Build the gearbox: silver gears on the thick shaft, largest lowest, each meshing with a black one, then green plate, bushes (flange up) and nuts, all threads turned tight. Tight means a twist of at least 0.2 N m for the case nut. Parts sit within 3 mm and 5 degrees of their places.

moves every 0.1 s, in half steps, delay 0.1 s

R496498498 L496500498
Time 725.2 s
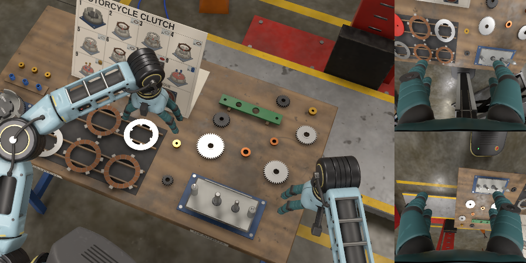C564 R568776332500600500404500528112t519434631i519566631m481566631r481434631e568732256 L475788397500600500596500472112t519566631i519434631m481434631r481566631e409745360

R496504498 L496504498
R496518498e500518503 L496518498e503520500
R499538498e500536503 L496538498e503540500
R499552498e500552503 L497554500e503554500
R499558498e501556502 L499558498e501558502
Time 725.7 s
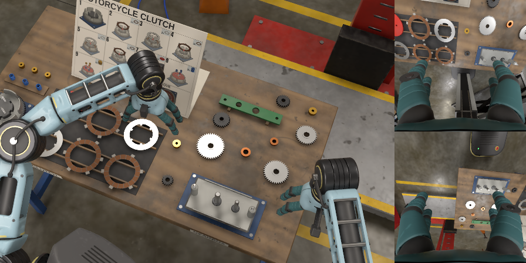C564 R568779332500600500404500528112t519434631i519566631m481566631r481434631e568734256 L475791397500600500596500472112t519566631i519434631m481434631r481566631e409748360

R496552498e501552502 L499554498e503554500
R496540498e498546504 L498540497e504548499
hold
hold
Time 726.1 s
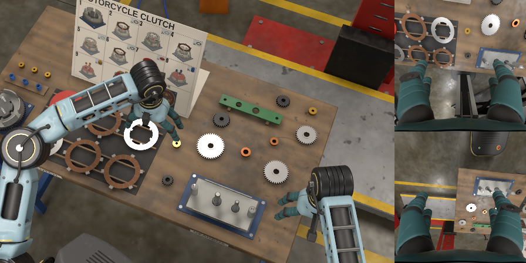C564 R568789332500600500404500528112t519434631i519566631m481566631r481434631e568744256 L476800397500600500596500472112t519566631i519434631m481434631r481566631e409757360

hold
hold
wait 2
R502498496
R508500490504498502500
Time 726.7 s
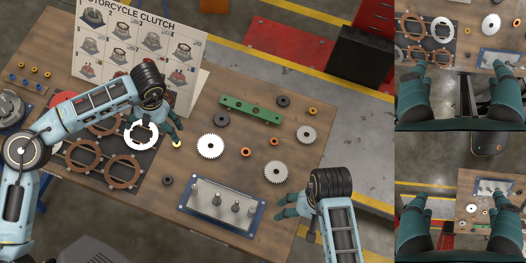C564 R568790332500600500404500528112t519434631i519566631m481566631r481434631e568745256 L476801397500600500596500472112t519566631i519434631m481434631r481566631e409759360

R517502483509494506500e511522478
R525506477513490508500e517534466
R533512474516486513500e521546461
R533520474520480515500e526562457
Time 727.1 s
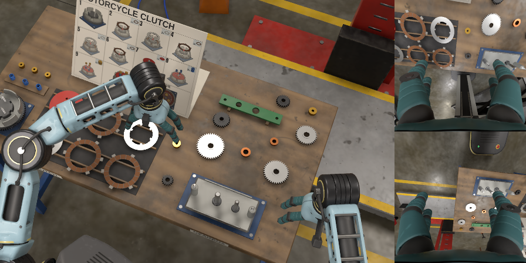C564 R571790330497600504403496526112t519434631i519566631m481566631r481434631e569749252 L475801397500600500596500472112t519566631i519434631m481434631r481566631e410759360

R528530480524472517500e530578459
R515540490527462518500
R499548506530452518500e536604485
R477552526533442516500e536612506
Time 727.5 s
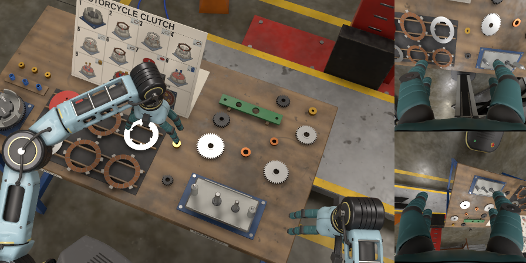C564 R575794327487598515402485513112t519434631i519566631m481566631r481434631e574762245 L476801397500600500596500472112t519566631i519434631m481434631r481566631e410759360

R453554551535434515500e537614538
R423562579532432514500e533624575
R395574604522436517500e528628620
R368580618509444516500e513606650
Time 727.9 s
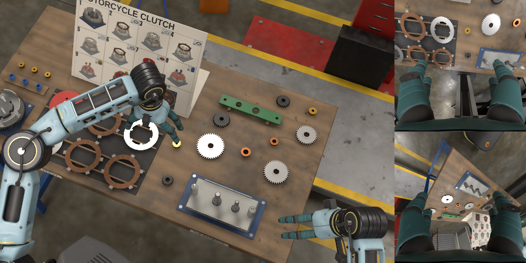C564 R570804335468591526408476470112t519434631i519566631m481566631r481434631e580781249 L476801397500600500596500472112t519566631i519434631m481434631r481566631e409759360

R342576623497448510500e495570670
R324564614492448499500e476534678
R315552599492448486500e458512676
R320542578493450473500e442486668
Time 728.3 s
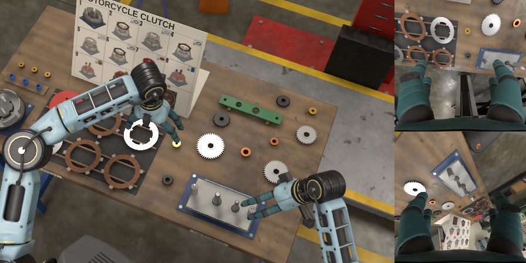C564 R549816353454587517423470444112t519434631i519566631m481566631r481434631e581796276 L476801397500600500596500472112t519566631i519434631m481434631r481566631e409759360

R333534559496454463500e431468652
R355528544500458458500e424456632
R378524532503464456500e422448611
R403520522506470457500e426448586
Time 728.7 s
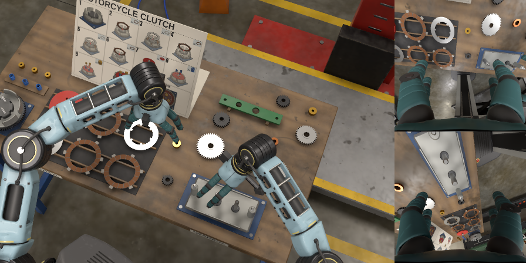C564 R517824367469595498441479422112t519434631i519566631m481566631r481434631e570792303 L475801397500600500596500472112t519566631i519434631m481434631r481566631e409759360

R427516517508476460500e434448566
R449510511507482465500e444460549
R467506509506486474500e457472536
R481502504504492485500e475484517
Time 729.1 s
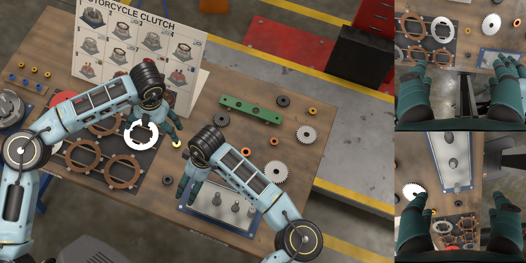C564 R504828371491600498451493413112t519434631i519566631m481566631r481434631e559783316 L475801397500600500596500472112t519566631i519434631m481434631r481566631e409759360

hold
hold
hold
hold
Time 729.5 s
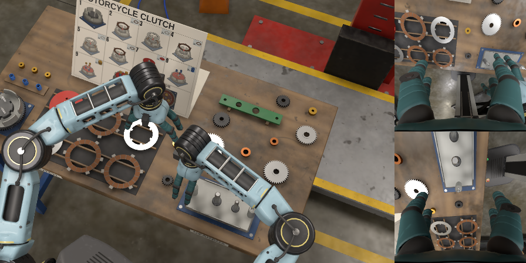C564 R501828372500600500455500411112t519434631i519566631m481566631r481434631e556781319 L475801397500600500596500472112t519566631i519434631m481434631r481566631e410759360

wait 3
R499500496
hold
hold
R498498497
hold
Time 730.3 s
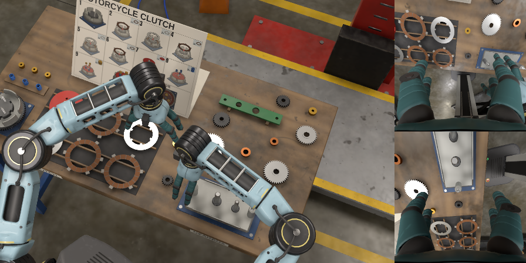C564 R501828371500600500454500411112t519434631i519566631m481566631r481434631e556781319 L475801397500600500596500472112t519566631i519434631m481434631r481566631e410759360

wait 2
R486514505t500508500i500492500m500492500r500508500 L478492489
R472530515502500499500t500512500i500488500m500488500r500512500 L455486481
R451550525t500511500 L420476470
R435564533t500511499i500489499m500489499r500511499 L399468464
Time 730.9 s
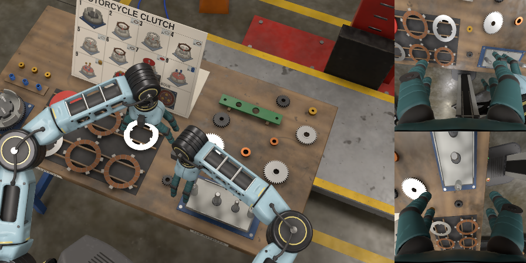C564 R498831373500600500454500411099t519443631i519558632m481558632r481442632e554782320 L471800395500600500596500472112t519566631i519434631m481434631r481566631e406759360

R427576539t500511500i500489500m500489500r500511500 L384464457e385484483
R424580541t500511500i500489500m500489500r500511500 L380460455e385486476
R430574537t500512500i500488500m500488500r500512500 L382460454
R441564531t500512500i500489500m500489500r500511500 L387464455
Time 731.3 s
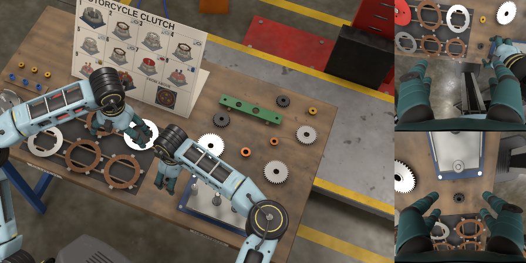C564 R488842379500600499454499411077t519454631i519547631m481547631r481453631e543787327 L455795390501600501596500472112t519566631i519434631m481434631r481566631e387756357

R457548523t500511500i500489500m500489500r500511500 L404470460498500501500
R472532515t500505500i500490500m500490500r500510500 L426476469
R486516508t500504500i500495500m500495500r500505500 L456484480
Rt500501500i500499500m500499500r500501500
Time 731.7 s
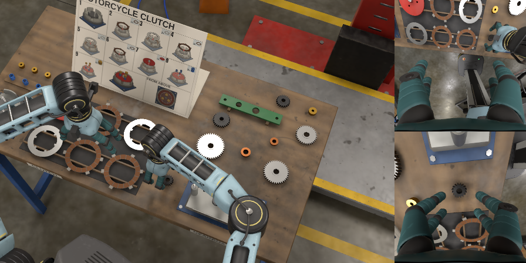C564 R479852384500600500454500411051t519467631i519534631m481534631r481466631e533791330 L436789383501600501596499472112t519566631i519434631m481434631r481566631e371757352

Rt500507499i500492499m500492499r500508499 L497496495
Rt500501500i500499500m500499500r500501500
Rt500506499i500490498m500490498r500510498
Rt500498500i500501500m500501500r500499500
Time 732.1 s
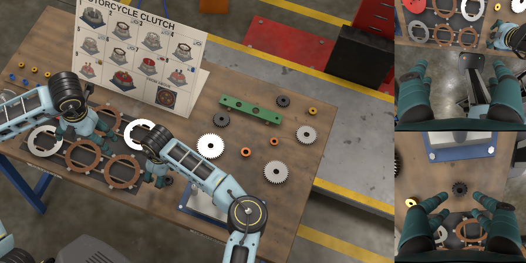C564 R479853385500600500454500411043t519471631i519530631m481530631r481470631e533791331 L435788383500600500596500472112t519566631i519434631m481434631r481566631e369757351

hold
hold
hold
hold
R500500497i500501500m500501500r500499500
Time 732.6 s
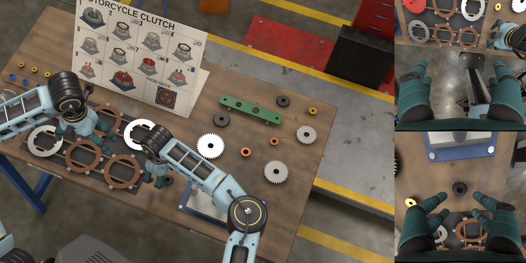C564 R478853385500600500454500411045t519469631i519530631m481530631r481470631e533791331 L435788383500600500596500472112t519566631i519434631m481434631r481566631e369757351

hold
L502498496
L503496493
hold
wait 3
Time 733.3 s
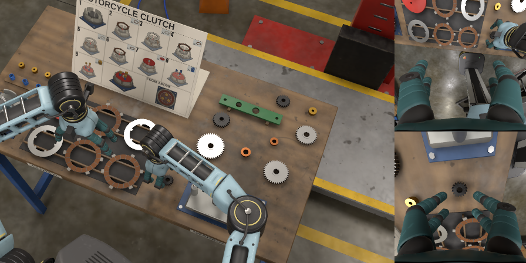C564 R478853385500600500454500411045t519469631i519531631m481531631r481469631e533791331 L435788382500600500596500472112t519566631i519434631m481434631r481566631e369757351

R502518499
R500538500500498500500
R500550500
R500548500 L502500499
R502532499
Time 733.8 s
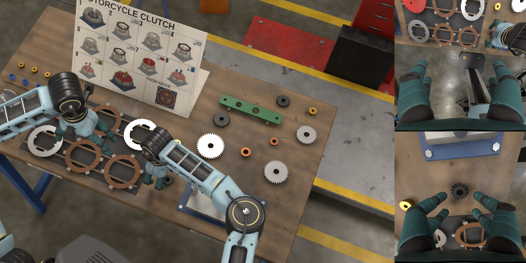C564 R478858385500600500455500411045t519469631i519531631m481531631r481469631e532794331 L435788382500600500596500472112t519566631i519434631m481434631r481566631e369757351

R502516499
hold
Rt500505500i500495500m500495500r500505500
hold
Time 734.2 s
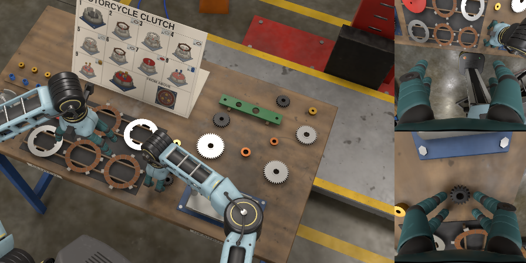C564 R478862385500600500455500411045t519469631i519531631m481531631r481469631e531796331 L435788382500600500596500472112t519566631i519434631m481434631r481566631e369757351

hold
Rt500505500i500495500m500495500r500505500
Rr500505500
Rt500504500i500495500m500495500
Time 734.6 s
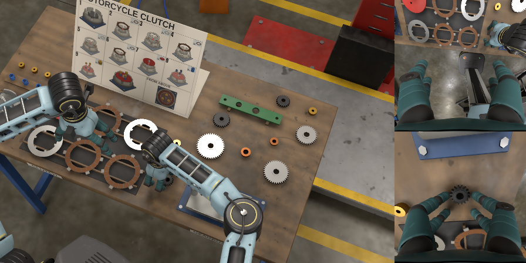C564 R478862385500600500455500411037t519474631i519528631m481527631r481473631e531796331 L435788382500600500596500472112t519566631i519434631m481434631r481566631e369757351

Rt500504500r500505500
Rt500504500i500495500m500495500r500505500
Rt500499500i500500501m500496500r500505500
Rm500496500r500505500
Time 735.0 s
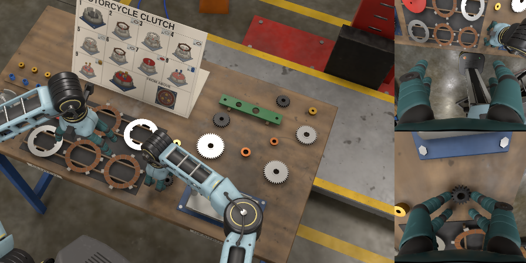C564 R478861385500600500455500411033t519477631i519526631m481524631r481477631e531796331 L435788382500600500596500472112t519566631i519434631m481434631r481566631e369757351

Rm500496500r500505500
Rm500496500r500505500
Rm500496500r500505500
Rm500496500r500505500
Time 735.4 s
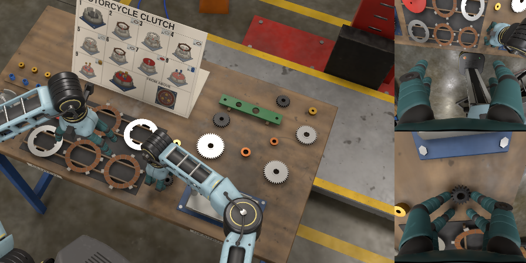C564 R478861385500600500455500411034t519476631i519526631m481519631r481482631e531796331 L435788382500600500596500472112t519566631i519434631m481434631r481566631e369757351

Rm500496500r500505500
Rm500496500r500505500
Rm500496500r500505500
Rm500496500r500504500
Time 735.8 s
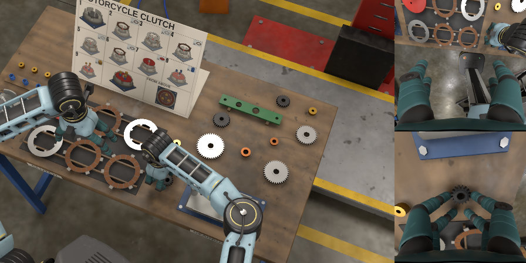C564 R478861385500600500455500411034t519476631i519526631m481514631r481487631e531796331 L435788382500600500596500472112t519566631i519434631m481434631r481566631e369757351

Rm500498500r500504500
Rm500502500r500504500
Rr500504500
Ri500499500m500501500r500502500
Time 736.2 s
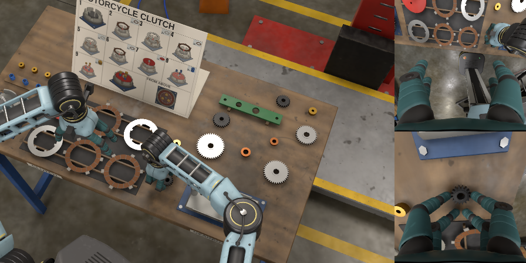C564 R478861385500600500455500411034t519476631i519526631m481512631r481492631e531796331 L435788382500600500596500472112t519566631i519434631m481434631r481566631e369757351

Rt500506499i500490498m500490497r500507497
Rt500512496i500480494m500481492r500515491
Rt500516494i500474490m500476488r500520487
Ri500476491m500480489r500518489
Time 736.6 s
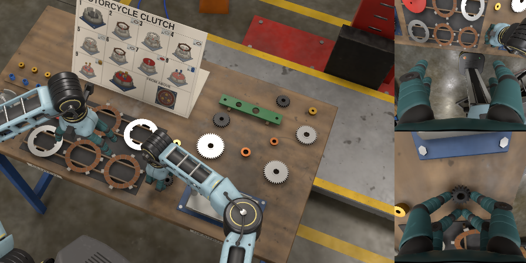C564 R478862385500600500455500411031t519478631i519525631m481510630r481496630e531796331 L435788382500600500596500472112t519566631i519434631m481434631r481566631e369757351

Rt500514495i500475491m500480489r500518489
hold
R503500498
R505482497
R509460496
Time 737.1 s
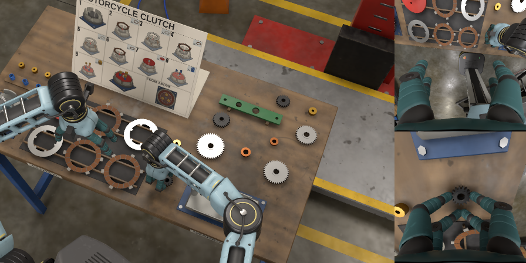C564 R478862385500600500455500411028t519480630i519524630m481507629r481497629e531796331 L435788382500600500596500472112t519566631i519434631m481434631r481566631e369757351

R524430488
R541412478500498500500
R562406466
R577410463500496500500
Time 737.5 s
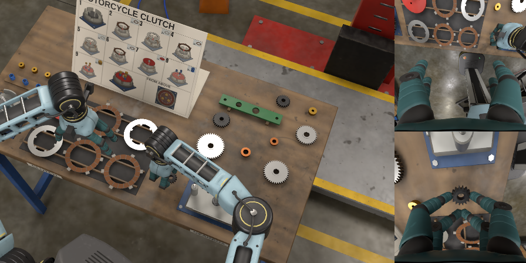C564 R482850383500600500456500410028t519479630i519524630m481507629r481497629e536791330 L435788382500600500596500472112t519566631i519434631m481434631r481566631e369757351

R589422457500496500500
R600436454497494500500
R608460448497494500500
R611478446497494500500
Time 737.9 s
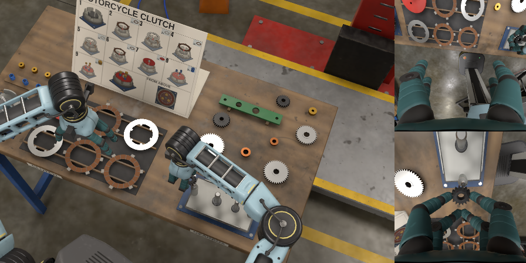C564 R495839377500600501457501409028t519479630i519524630m481507629r481497629e550785323 L435788382500600500596500472112t519566631i519434631m481434631r481566631e369757351

R614496444
R613504445497496500500
R604508449497496500500
R589508457497496500500
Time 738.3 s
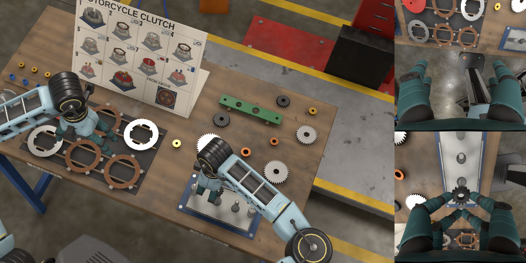C564 R517837367500600501460501408028t519480630i519524630m481507629r481497629e565785310 L435788382500600500596500472112t519566631i519434631m481434631r481566631e369757351

R567506467499496498500
R544504476
R522500487499498498500
R510500493
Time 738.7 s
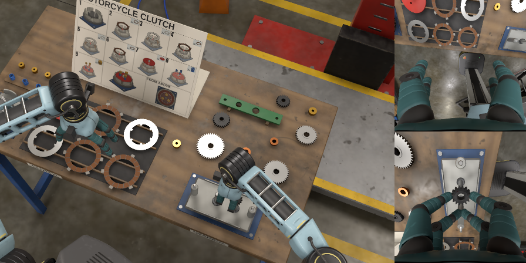C564 R528838362500600501462501407028t519479630i519524630m481507629r481497629e573786300 L435788382500600500596500472112t519566631i519434631m481434631r481566631e369757351

hold
hold
hold
hold
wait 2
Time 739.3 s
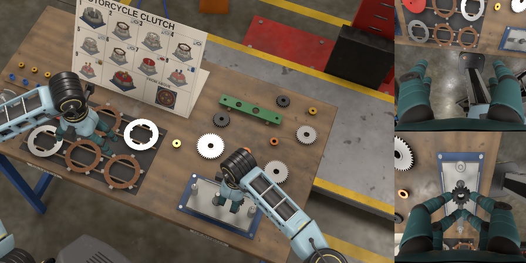C564 R528838362500600500463500407028t519479630i519524630m481507629r481497629e573786299 L435788382500600500596500472112t519566631i519434631m481434631r481566631e369757351

R499498498
hold
R497496500
hold
R499498498
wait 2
R499512498
R499524498
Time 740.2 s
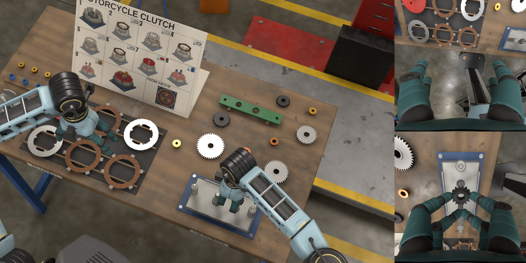C564 R528838362500600500463500407028t519480630i519524630m481507629r481497629e573786300 L435788382500600500596500472112t519566631i519434631m481434631r481566631e369757351

R499536498
R500540497
R500550497
R500556497
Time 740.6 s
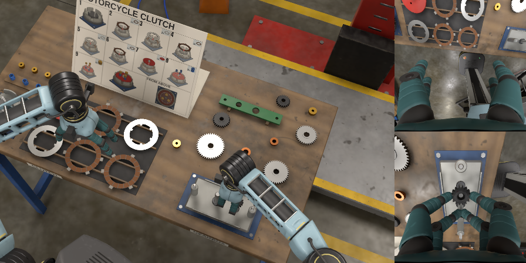C564 R528842362500600500463500407028t519479630i519524630m481507629r481497629e573788300 L435788382500600500596500472112t519566631i519434631m481434631r481566631e369757351

R499554496
R500544497
R500534497
R500528497
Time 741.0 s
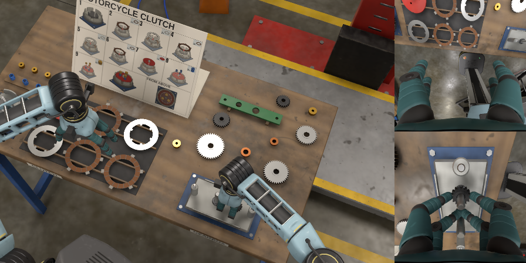C564 R528851362500600500463500407028t519479630i519523630m481507629r481497629e573791300 L435788382500600500596500472112t519566631i519434631m481434631r481566631e369757351

R500518497
R499510498t500510497i500481493m500485492r500514492
Rt500504500i500494499m500495498r500505498
R500504497t500499500i500501500m500501500r500499500
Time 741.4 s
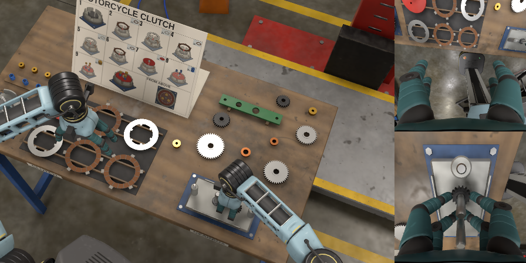C564 R528855362500600500463500407028t519479630i519523630m481507629r481497629e573793300 L435788382500600500596500472112t519566631i519434631m481434631r481566631e369757351

Rt500497500i500504500m500503500r500497500
Rt500496500i500505500m500505500r500495500
Rt500489500i500511500m500518501r500478501
Rt500491500i500508500m500518501r500478501
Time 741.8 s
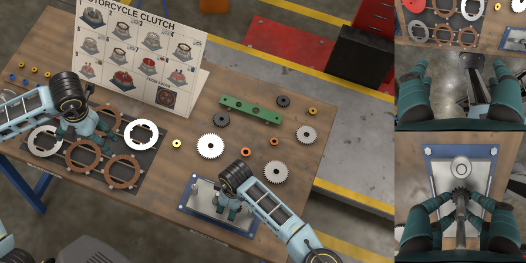C564 R528856362500600500463500407035t519476630i519527630m481510630r481494629e573793300 L435788383500600500596500472112t519566631i519434631m481434631r481566631e369757351

Rt500497500i500503500m500515501r500481501
R499498498t500502501i500497501
hold
Rm500502500
